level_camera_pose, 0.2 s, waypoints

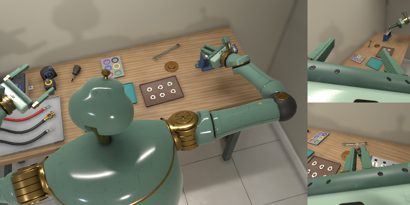R 173 995 938, -58 32 75, 75 -15 64, 12. L -448 806 648, 60 7 80, 72 40 -57, 110. Base. Camera 1186, -5 83 55, 100 6 0
R543749484442532575575485564012 L388702412560507580572540443110 B500500500

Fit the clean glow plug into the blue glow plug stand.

R552749487449531580584497555000
